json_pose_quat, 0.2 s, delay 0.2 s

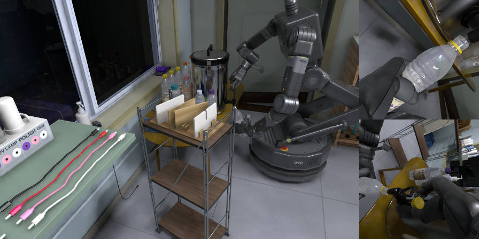R 408 13 598, 48 -15 -86, 30 95 0, 24, tips 16 28 124, 24 65 125, 6 67 126, -10 43 56, -22 42 51. L 346 19 353, -17 -98 -11, -93 12 34, 27, tips 17 -22 124, 24 -73 128, 5 -54 117, -13 -56 118, -28 -91 108. Base. Camera 519 1562 1278, 14 -85 -51, -99 -12 -6
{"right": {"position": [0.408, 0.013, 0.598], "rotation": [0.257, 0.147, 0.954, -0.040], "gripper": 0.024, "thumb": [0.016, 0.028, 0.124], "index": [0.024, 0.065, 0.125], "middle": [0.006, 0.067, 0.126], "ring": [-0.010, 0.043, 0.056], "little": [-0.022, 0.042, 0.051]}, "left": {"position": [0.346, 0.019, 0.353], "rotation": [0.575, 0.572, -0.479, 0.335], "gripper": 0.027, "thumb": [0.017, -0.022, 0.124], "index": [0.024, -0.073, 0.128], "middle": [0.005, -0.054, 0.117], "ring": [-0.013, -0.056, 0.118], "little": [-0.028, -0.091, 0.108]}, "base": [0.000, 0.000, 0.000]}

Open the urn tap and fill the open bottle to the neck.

{"right": {"position": [0.413, 0.012, 0.589], "gripper": 0.008, "thumb": [0.016, 0.041, 0.121], "index": [0.023, 0.060, 0.124], "middle": [0.006, 0.059, 0.123], "ring": [-0.011, 0.043, 0.056], "little": [-0.021, 0.041, 0.052]}, "left": {"position": [0.348, 0.019, 0.353], "rotation": [0.575, 0.573, -0.479, 0.335], "gripper": 0.011, "thumb": [0.017, -0.030, 0.124], "index": [0.024, -0.070, 0.127], "middle": [0.004, -0.050, 0.114], "ring": [-0.013, -0.052, 0.117], "little": [-0.027, -0.092, 0.108]}, "base": [0.000, 0.000, -0.001]}
